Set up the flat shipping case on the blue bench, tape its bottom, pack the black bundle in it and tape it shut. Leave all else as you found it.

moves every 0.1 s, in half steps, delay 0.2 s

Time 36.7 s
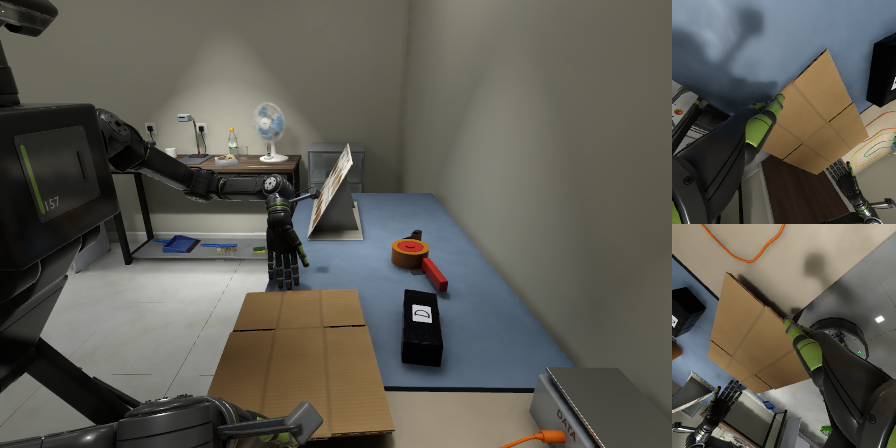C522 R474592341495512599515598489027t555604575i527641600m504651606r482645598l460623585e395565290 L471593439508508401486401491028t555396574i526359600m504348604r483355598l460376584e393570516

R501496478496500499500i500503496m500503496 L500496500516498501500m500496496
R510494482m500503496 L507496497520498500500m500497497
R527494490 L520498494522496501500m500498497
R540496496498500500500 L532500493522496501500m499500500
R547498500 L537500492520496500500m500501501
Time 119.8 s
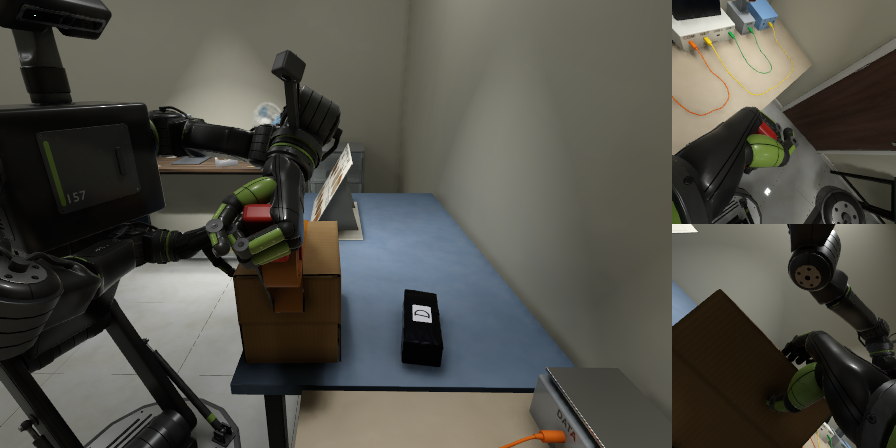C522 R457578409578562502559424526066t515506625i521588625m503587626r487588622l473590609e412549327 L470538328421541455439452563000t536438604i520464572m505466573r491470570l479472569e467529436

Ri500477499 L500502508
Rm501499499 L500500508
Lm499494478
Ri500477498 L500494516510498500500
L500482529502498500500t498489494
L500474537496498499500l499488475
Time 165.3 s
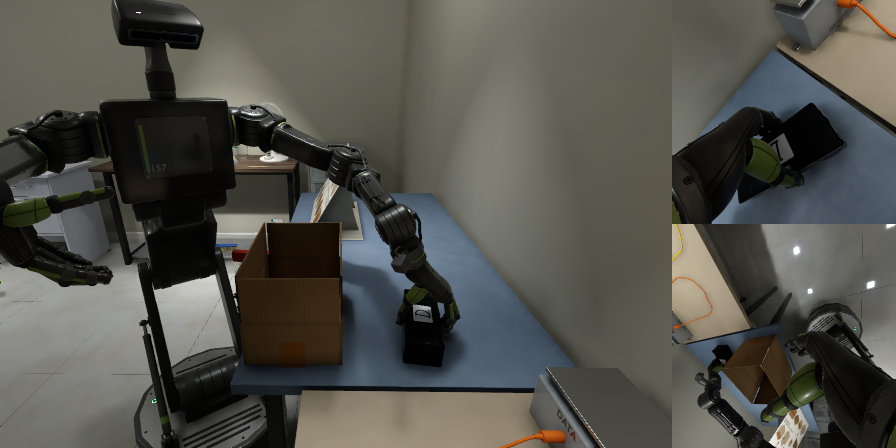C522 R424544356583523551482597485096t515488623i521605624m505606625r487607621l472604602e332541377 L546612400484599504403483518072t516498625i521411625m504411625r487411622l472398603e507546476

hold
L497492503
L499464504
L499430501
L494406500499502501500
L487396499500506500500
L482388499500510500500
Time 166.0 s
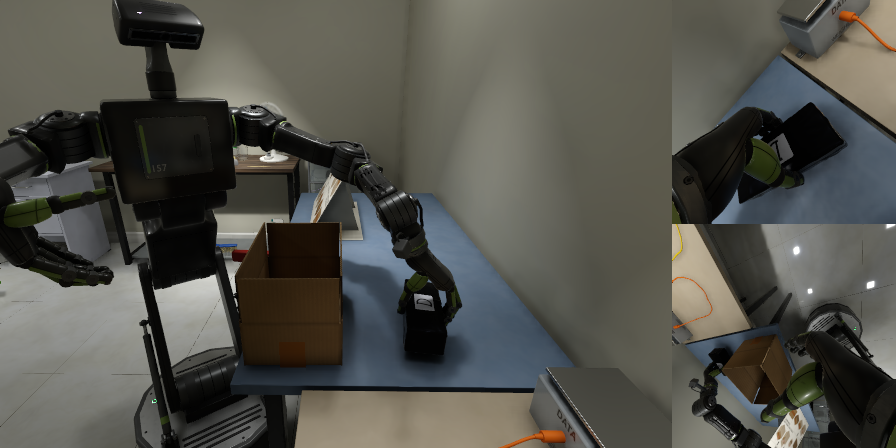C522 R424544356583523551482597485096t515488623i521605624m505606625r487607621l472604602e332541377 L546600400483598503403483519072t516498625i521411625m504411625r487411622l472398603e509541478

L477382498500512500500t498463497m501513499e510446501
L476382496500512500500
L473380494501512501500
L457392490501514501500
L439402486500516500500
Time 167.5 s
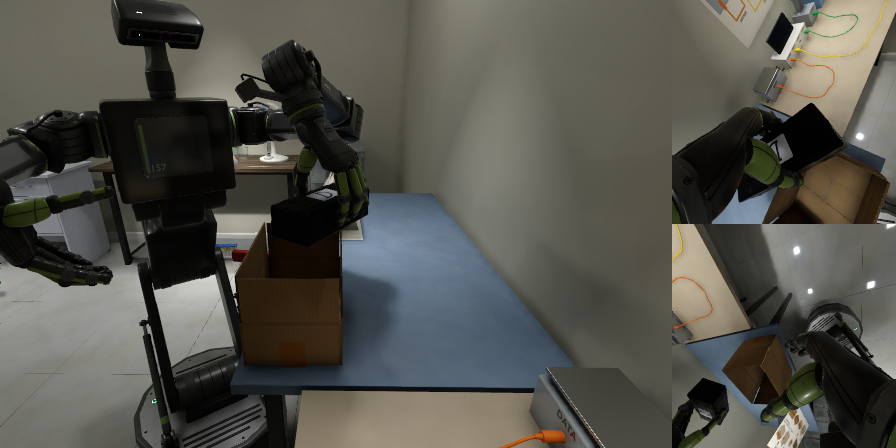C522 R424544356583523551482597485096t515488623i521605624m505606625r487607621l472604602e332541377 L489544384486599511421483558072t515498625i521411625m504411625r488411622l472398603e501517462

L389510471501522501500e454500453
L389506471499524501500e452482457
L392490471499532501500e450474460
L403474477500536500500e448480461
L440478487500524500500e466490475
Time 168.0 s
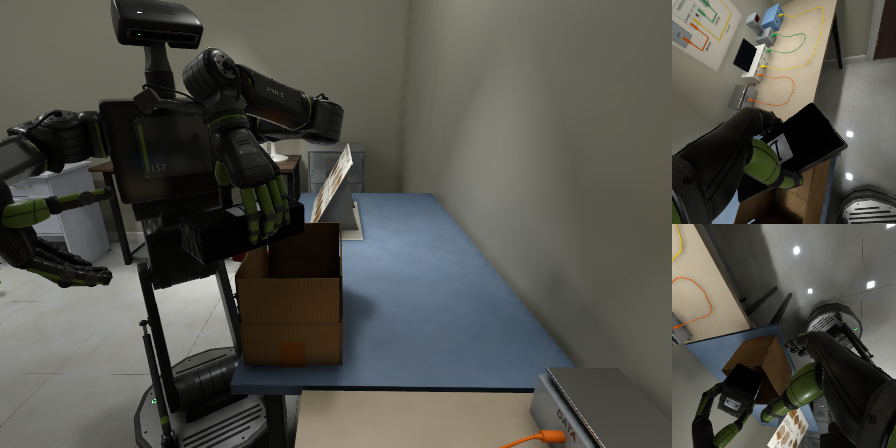C522 R424544356583523551482597485096t515488623i521605624m505606625r487607621l472604602e332541377 L458546375489598513437483575072t515498625i521411625m504411625r488411621l472398603e489514450

L483490498e490494496
hold
L506496506499500501500
hold
hold
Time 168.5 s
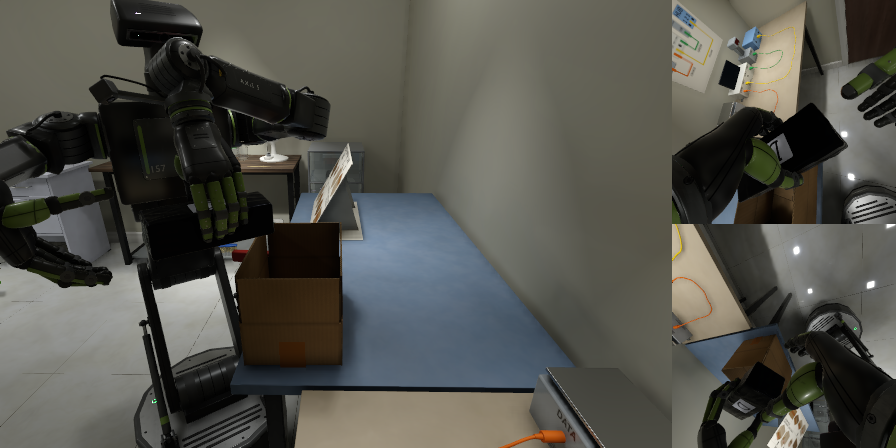C522 R424544356583523551482597485096t515488623i521605624m505606625r487607621l472604602e333541377 L451543373490599514445483582072t515498625i521411626m504411625r488411621l472398603e485512447

Lt502463497i499523498m500514498r500508500
L500496503 B500497505
B500492514
B500486524
B501481533
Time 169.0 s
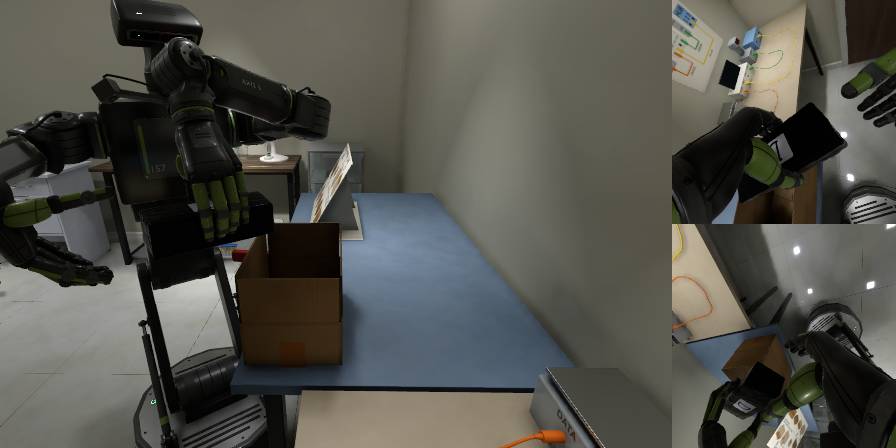C522 R426544356582523553483597485096t515488623i521605624m505606625r487607621l472604602e333541375 L452543373490599514444483581072t517498625i520411625m504411625r488412622l472398603e484512448

B501476542
B501471550
Lt499463497m500513498 B502466558
B502463564
B503460570
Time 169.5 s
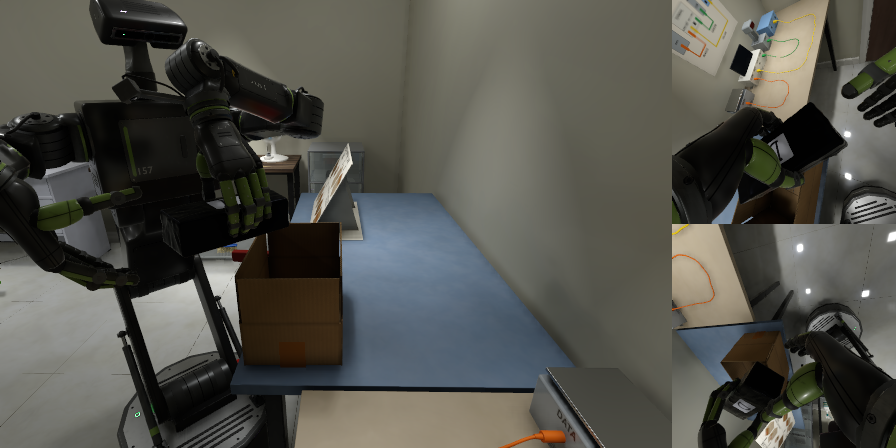C522 R436544356572523566486597482096t515488623i521605624m505606625r487607621l472604602e343541359 L459543377488599512431483570072t517498625i520411625m504411625r488412622l472398603e479512457

B503458574
B503456578
B503455579
B504455579
B504455579
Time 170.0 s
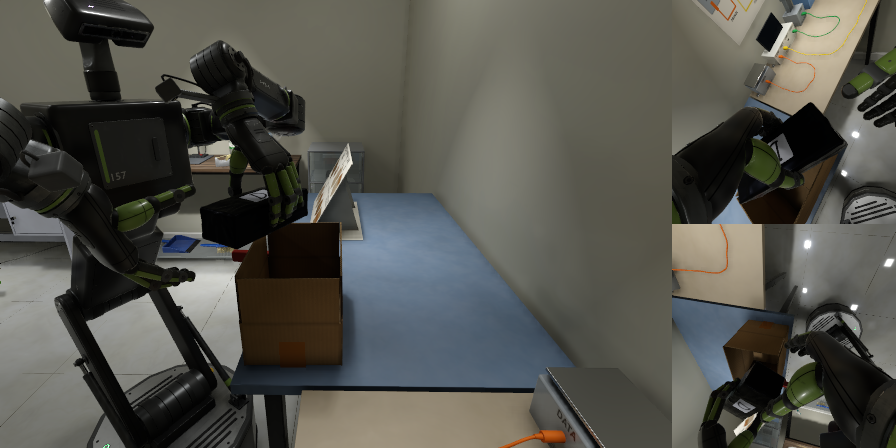C522 R454544360550523584491597479096t515488623i521605624m505606625r487607621l472604602e364541337 L470543387485599508414483548072t516498625i520411625m504411625r488412622l472398603e467512469

Lt498463496r501508500 B503456578
B503457575
B503460569
B502463565
B501468557
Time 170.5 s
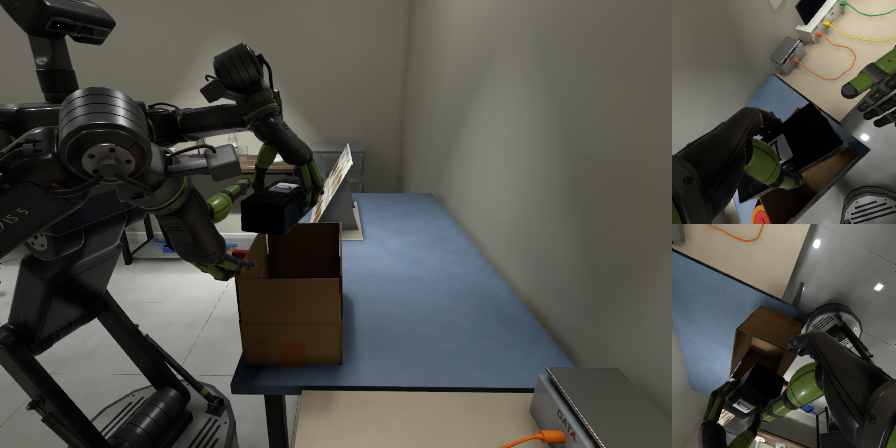C522 R471544369524523594498597477096t515488623i521605624m505606625r487607621l472604602e391541321 L479543399483599503404483521072t515498625i520411625m504411625r488412622l472398603e452512477

B501471550
B501475543
B501481534
B501487523
B500492514
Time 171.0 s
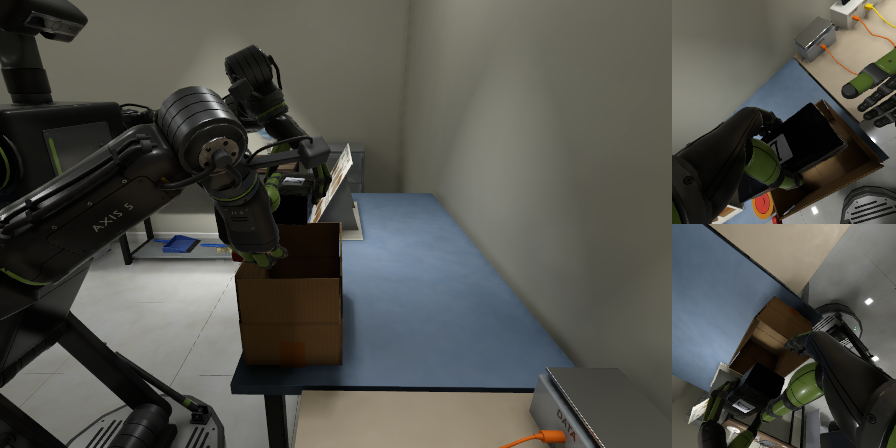C522 R480544377507523597502597477096t515488623i521605624m505606625r487607621l472604602e410541315 L482543408483599500402483504072t515498625i520411625m504411625r488412622l472398603e441512480

hold
hold
hold
hold
hold
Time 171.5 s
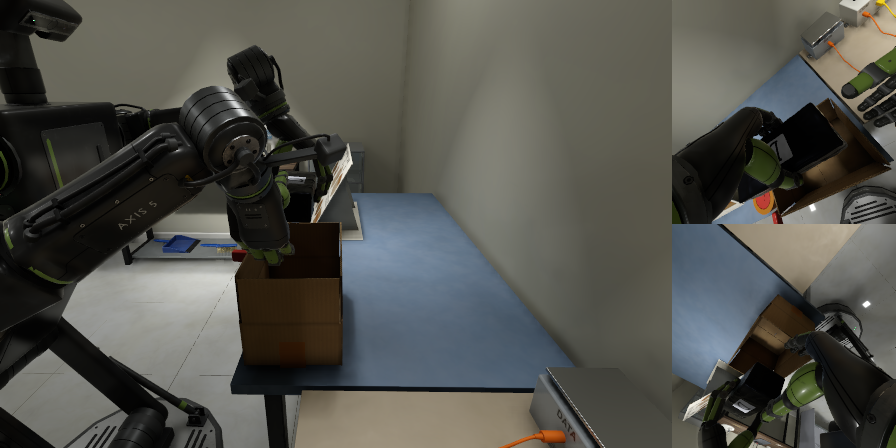C522 R480544379504523597502597477096t515488623i521605624m505606625r487607621l472604602e412541315 L482543410483599500401483501072t515498625i520411625m504411625r488412622l472398603e440512481

R499502494499484484500 L498500502
R498504488496468465500 L497502504
R498504486495464459500 L497504504
R500504486494464461500 L497504504
R501504484494464461500 L497504504
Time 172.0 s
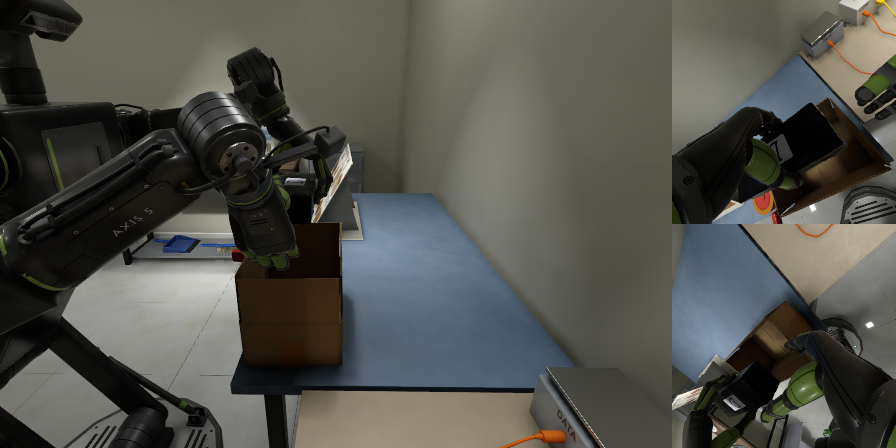C522 R480545376491525596526594478096t515488623i521605624m505606625r487607621l472604602e411542314 L482544410483599500401483501072t515498625i520411625m504411625r488412622l472398603e440513480

R498504486495464459500 L499504504
R498504486495464459500 L497504504
R498504486494462461500 L497504504
R498502486494462461500 L497506504
R498502488495464459500 L497506504
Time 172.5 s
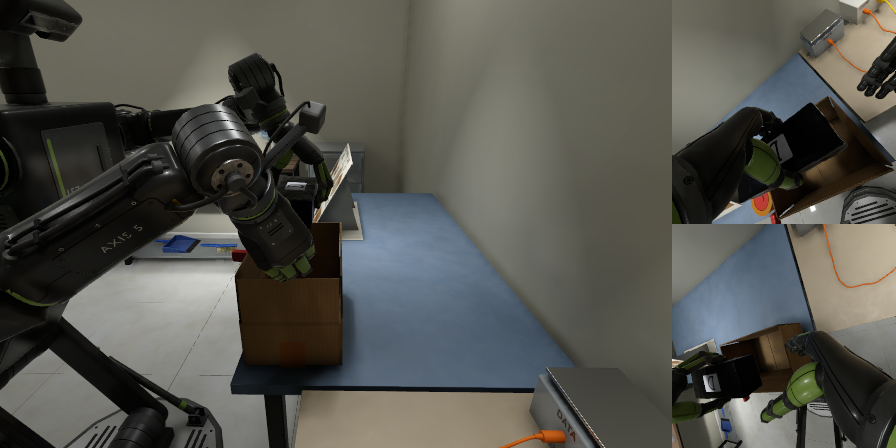C522 R480547371470537588565576490096t515488623i521605624m505606625r487607621l472604602e410544314 L482547410483599500401483501072t515498625i520411625m504411625r488412622l472398603e440514481

R498504488495464459500 L497504504
R496504487495464459500 L498504502500498500500
R496502487494464461500 L498504502
R496502485494464461500 L497504504
R496502487495462459500 L499504504
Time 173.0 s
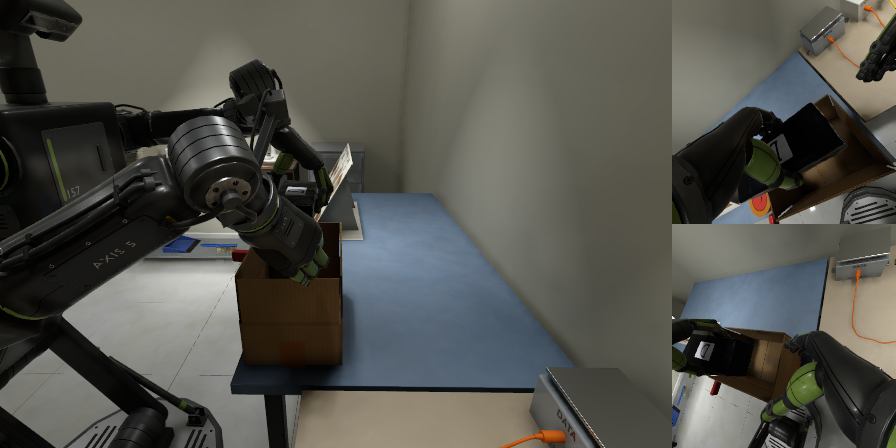C522 R480549366459555573588546514096t515488623i521605624m505606625r487607621l472604602e409545313 L482549410483598500402483500072t515498625i520411625m504411625r488412622l472398603e440516481

R494502489495462459500 L499504504
R494502487494464461500 L497504504
R494504487494464461500 L497504504
R494504487495462459500 L497504504
R494504487495462459500 L497504504
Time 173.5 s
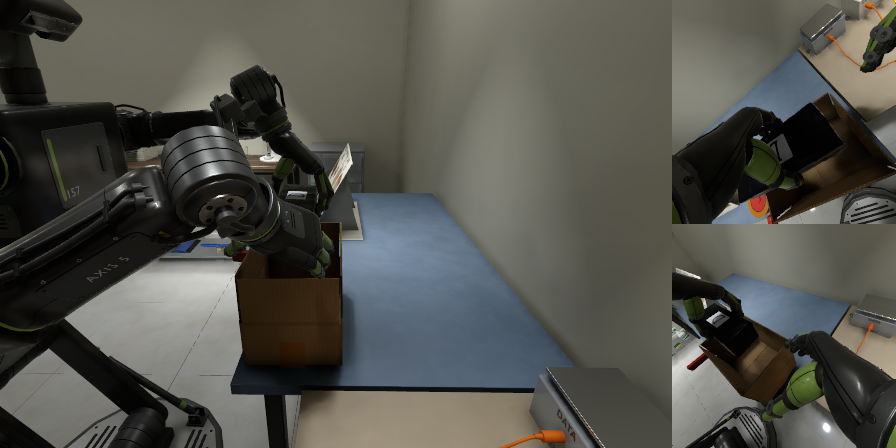C522 R479552361461573556589513545096t515488623i521605624m505606625r487607621l472604602e409547314 L482551410483599500401483500072t515498625i520411625m504411625r488412622l472398603e440517482

R494502487494464461500 L497504504
R492504487494464461500e498498498 L497504504
R492504487494462461500 L498504502
R492504485494462461500 L498504502
R492504487495464459500 L499504504
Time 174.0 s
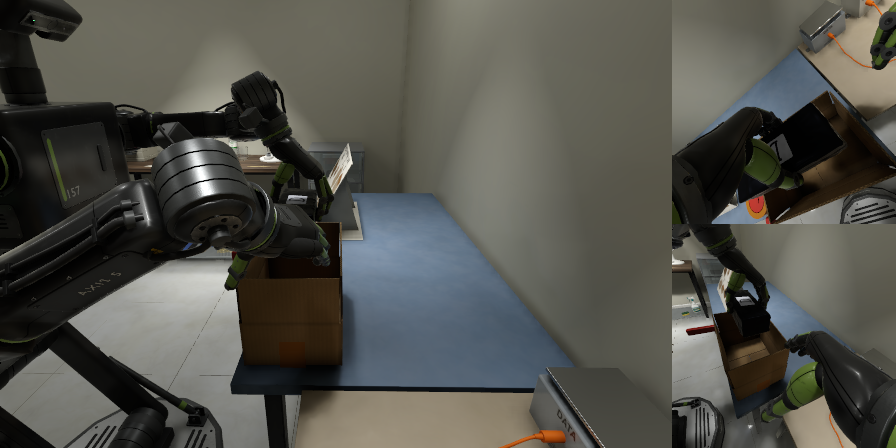C522 R479554356475588540567485573096t515488623i521605624m505606625r487607621l472604602e408547313 L482554411483598500402483500072t515498625i520411625m504411625r488412622l472398603e440518482

R490504486495464459500 L499504504
R490506486494462461500 L497504504
R492504487496466463500 L497504504
R495502493498480477500
hold
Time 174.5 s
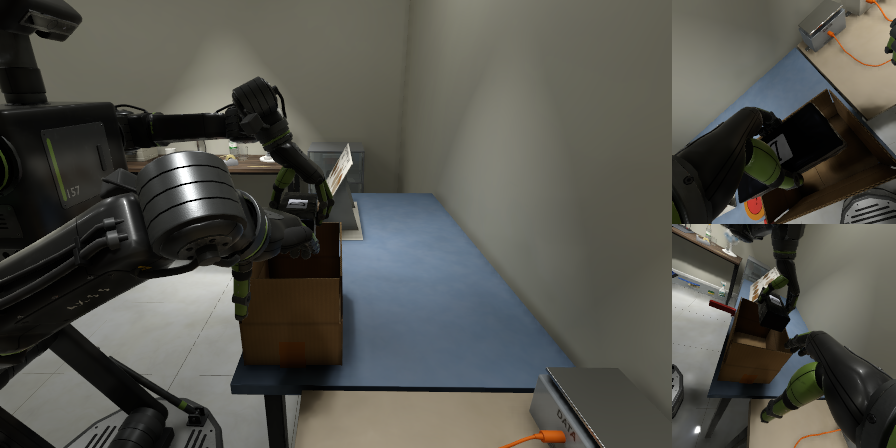C522 R478556351498595532530470591096t515488623i521605624m505606625r487607621l472604602e407549313 L483556411483599500401483500072t515498625i520411625m504411625r488412622l472398603e440520483

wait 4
R497496504
hold
hold
hold
L497530504
L497564504
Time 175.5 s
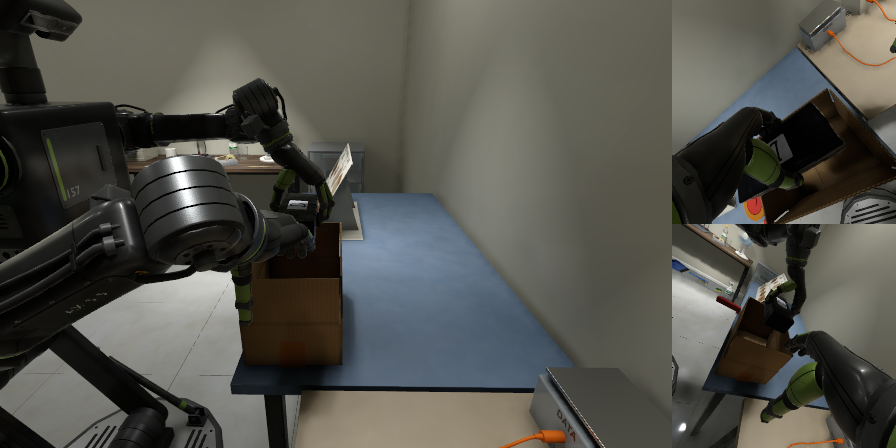C522 R478556351500595531526470592096t515488623i521605624m505606625r487607621l472604602e407549313 L483556411483598500402483500072t515498625i520411625m504411625r488412622l472398603e440520483

L499580504
L500576502e497540504
L498576502e498534502
L498576502
L497578504
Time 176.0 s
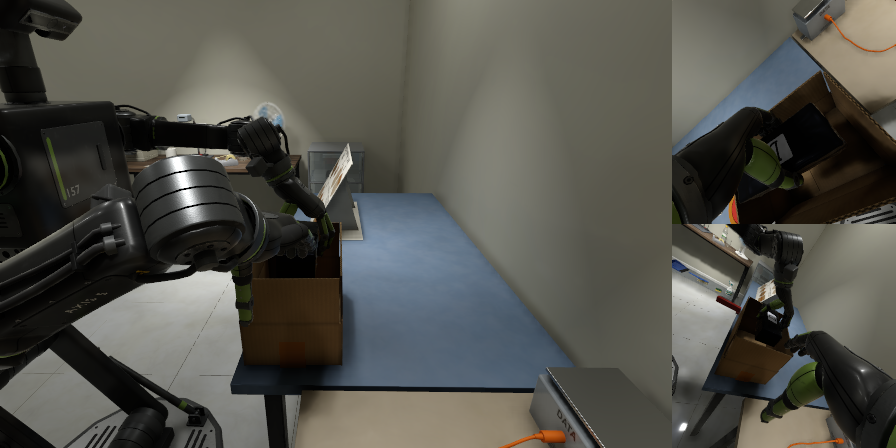C522 R478556351500595531526470592096t515488623i521605624m505606625r487607621l472604602e407549313 L483576411483599500401483500072t515498625i520411625m504411625r488412622l472398603e440530484

L498574502
L498576502
L498574502
L498562502e493530493
L498550502e495520493
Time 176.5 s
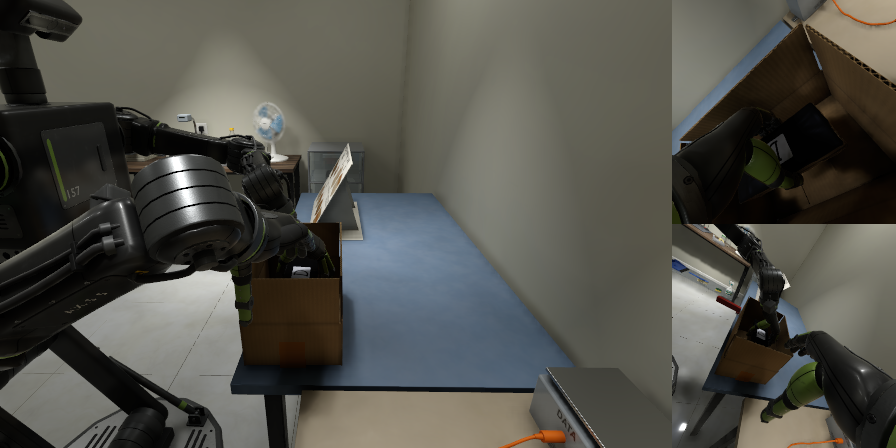C522 R478556351500595531526470592096t515488623i521605624m505606625r487607621l472604602e407549313 L483599411483598500402483500072t515498625i520411625m504411625r488412622l472398603e438542484

L500536502
L498528502
L498514502
hold
hold
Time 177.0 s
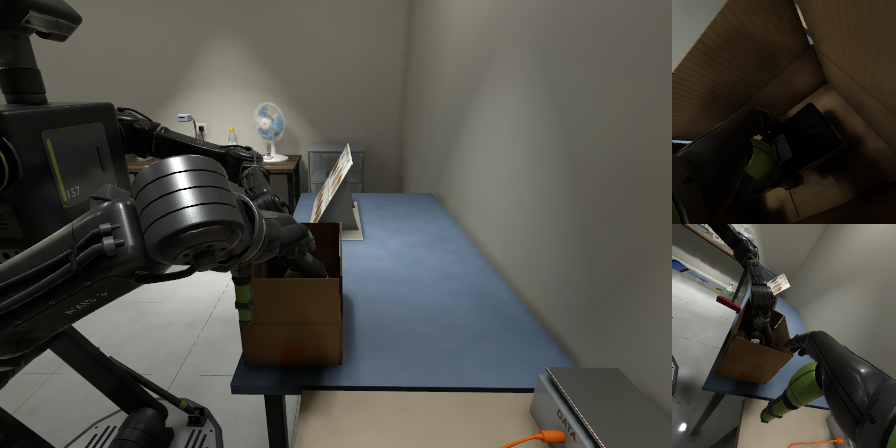C522 R478556351500595531526470592096t515488623i521605624m505606625r487607621l472604602e407549313 L483609411483599500401483500072t515498625i520411625m504411625r488412622l472398603e437547483

hold
L498498502t499481500i500512500m501507499r500504500
Lt501500500i500501500m500501500r500501500
Lt500502500i500498500m500498500r500498500
Lt500503500i500496500m500496500r500496500
Lt499506500i500491500m500490500r500491500l500499500
Lt499506500i500492500r500491500l500499499
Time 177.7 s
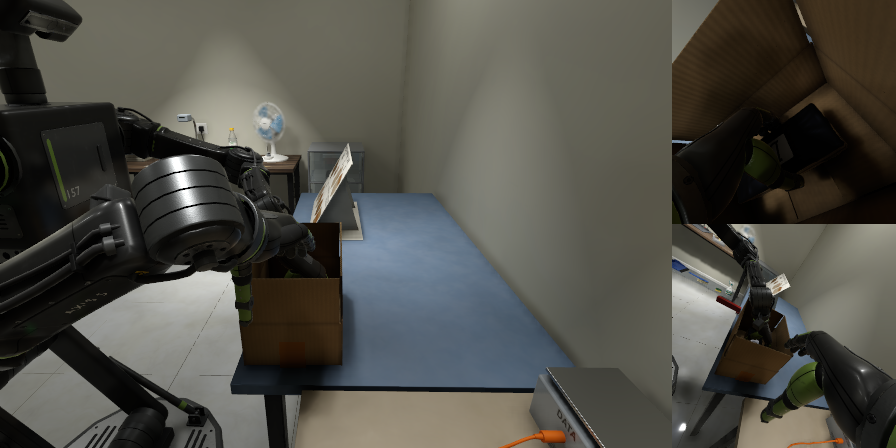C522 R478556351500595531526470592096t515488623i521605624m505606625r487607621l472604602e407549313 L483610411483599500401483500077t516501625i520409625m504409625r488410622l472398603e437547483

Lt500503500m500495500l500499499
Lt500499500l501500500
Ll500501500
Ll500501501
hold
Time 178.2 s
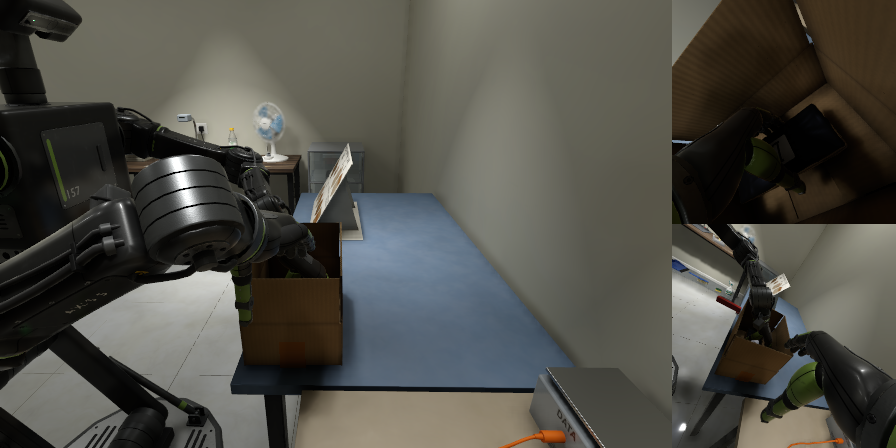C522 R478556351500595531526470592096t515488623i521605624m505606625r487607621l472604602e407549313 L483609411483599500401483500090t515506625i521401625m504401625r488401622l473399604e437547483

Ll500501501
hold
L498480502
L498452502
L499428504
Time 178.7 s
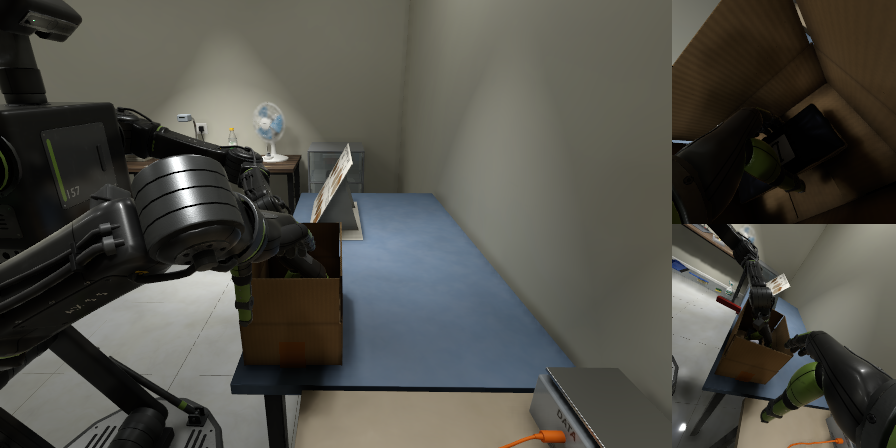C522 R478556351500595531526470592096t515488623i521605624m505606625r487607621l472604602e407549313 L483609411483599501401483500090t515506625i521401625m504401625r488401622l472401605e437546483

L497416504
L498410502e510452502
L498408502e508450499
L497404504e506452499
L497404504e507448493
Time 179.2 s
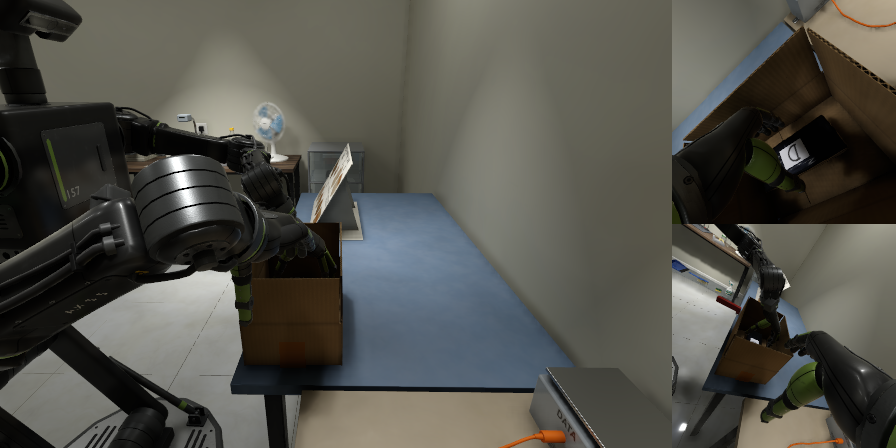C522 R478556351500595531526470592096t515488623i521605624m505606625r487607621l472604602e407549313 L483589411483599500401483500090t515506625i521401625m504401625r488401622l472401605e440535484

L497406504
L498404502
L498424502
L498464502
hold
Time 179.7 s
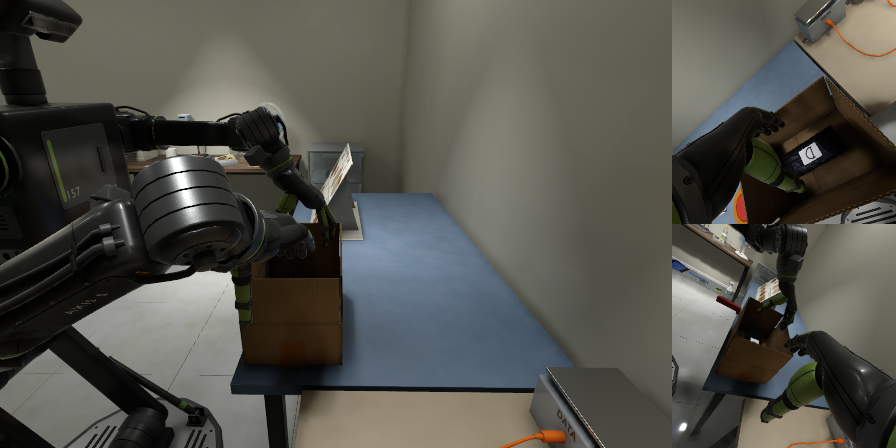C522 R478556351500595531526470592096t515488623i521605624m505606625r487607621l472604602e408549313 L483563411483599500401483500090t515506625i521401625m504401625r488401622l472401605e440523484

L498500502
hold
hold
R496502510t500505501i500492502m499494500r500493500l500496502 L499498516501522496500t500506499i501494499m500493500r500493500l500495497
R497506516t500511501i500483501m499488500r500487500l500492504 L499500528499544494500t500507499
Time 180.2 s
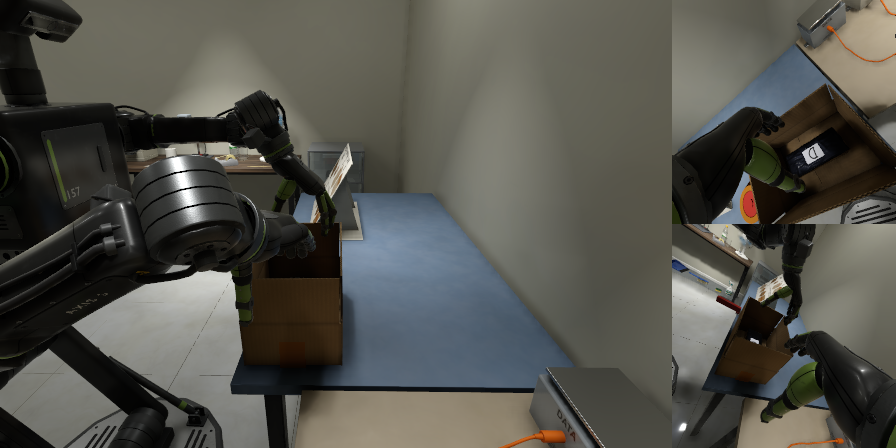C522 R478556351500595531526470592096t515488623i521605624m505606625r487607621l472604602e408549313 L483561411483598500402483500090t515506625i521401625m504401625r488401622l472401605e440522483

R498508522t500512501i500485501m500488500r500488500 L500500536497552493500i500496499
R498510522t500513500i500489500m500488500r500488500l500496502 L500500536497552493500l499496498e490508561
R497510520t500512500i500488500m500488500r500487500l500491504 L500500535495552493500r500499500
R497508518t500512500i500488500m500488500r500488500l500480503 L501500533495552493500
R497508518t500512500i500490500m500488500r500488500 L501500533495552493500
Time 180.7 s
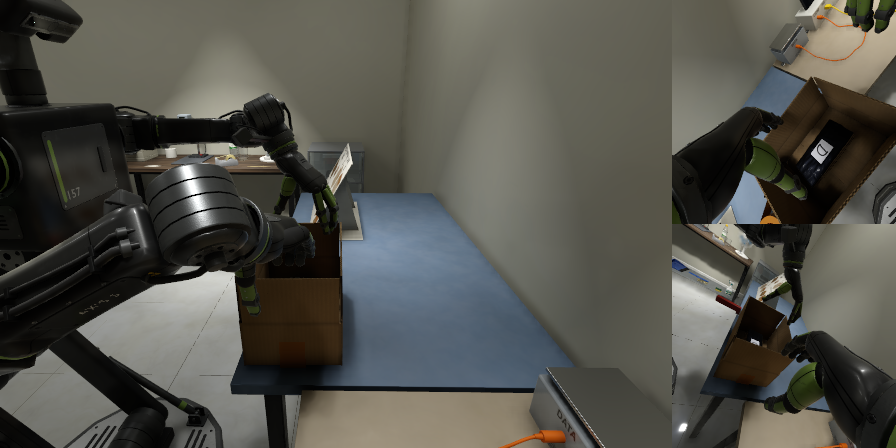C522 R478559356500595531526470592065t515506624i521584626m504588625r487588621l472595607e407552314 L484561420491599504411490544096t515512623i521395624m504394625r488394622l472396603e438525499

R499510518t500510500m500495500r500495500 L500500535493552493500
R499510520t500503500m500495500r500495500e499502504 L500500536493552495500
R499508520t500502500m500496500 L500500536493552495500
R497508518t500502500i500498500m500498500 L500500535492552497500
R497512518t500511498i500494499m500497499 L500500535492552497500
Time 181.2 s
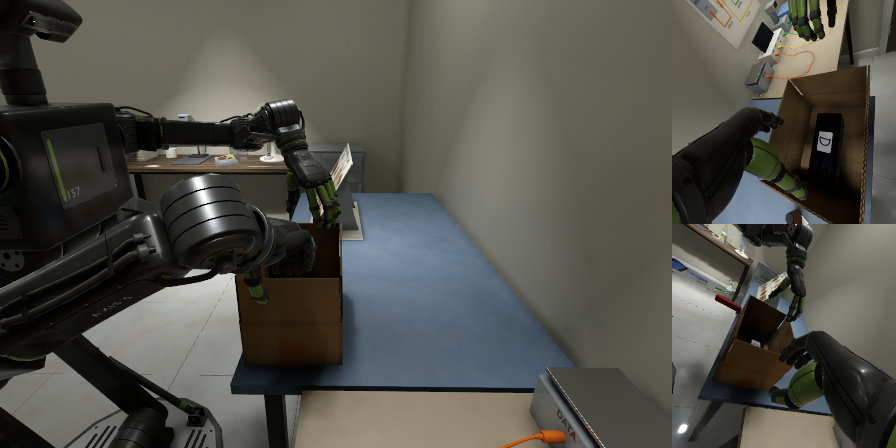C522 R478562360500595531526470592043t515517625i521574626m504576625r487576621l472576609e407553315 L485562428499600501442498581096t515512623i521395624m504394625r488393622l472395602e433530511

R497510518t500501500i500501500m500499500 L502498535490552496500
R497508520 L502500535490554498500
R499508520 L504498535492554499500
R499508518i500501500 L503498533492548499500
L501498520494530499500
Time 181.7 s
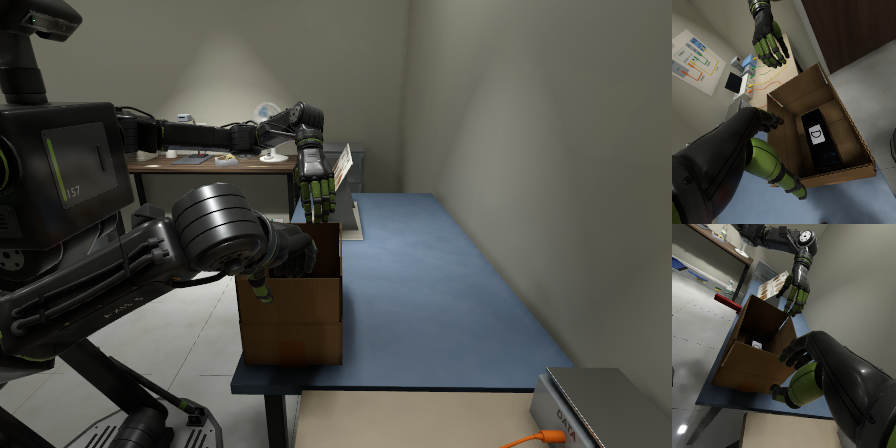C522 R478565365500595531526470592039t515520624i521574625m504574625r487575621l472576609e407556316 L486562437500600493488507599096t515512623i521395624m504394625r488393622l472395602e432535513

R497500504
hold
hold
hold
hold
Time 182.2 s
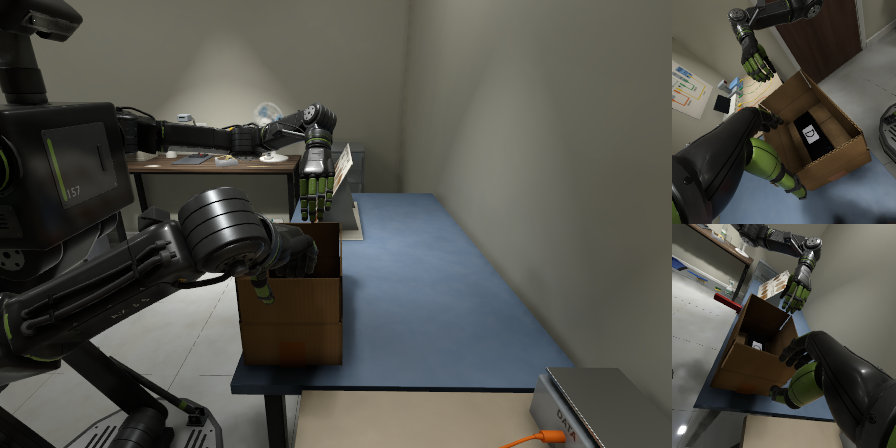C522 R478566366500595531526470592040t515519624i521574625m504574625r487575621l472576609e407556317 L487563440500600491501509600096t515512623i521395624m504394625r488393622l472395602e432536512

hold
R498498500 L500500502
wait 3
R500542500 L498542500
R500580502 L501580496e494534497
R501570518502502500500 L501566482494500501500
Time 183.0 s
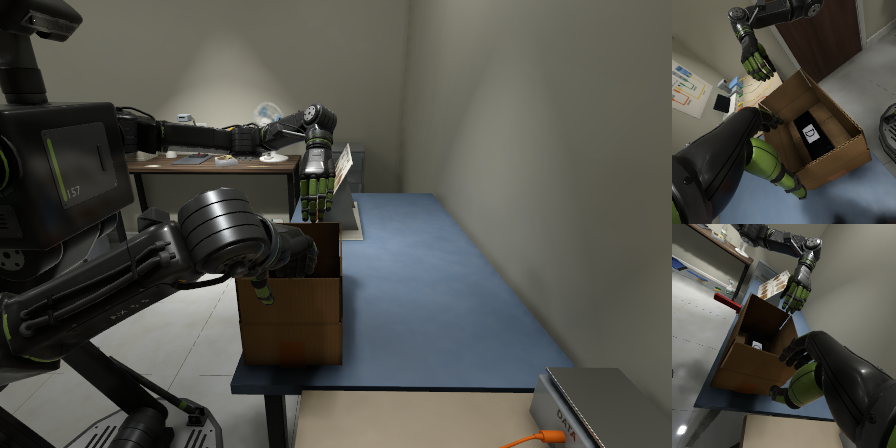C522 R478570366500595531526470592040t515519624i521574625m504574625r487575621l472576609e406558317 L487566440500600491501509600096t515512623i521395624m504394625r488393622l472395602e432538512

R502534537504502499500 L499526467486502500500
R498512550508500499500 L495502457478502498500
R496508558512500500500 L494492450474500500500
R496514560514500500500m500501500 L496496453474500500500
R496524560514500498500 L497504455474500500500
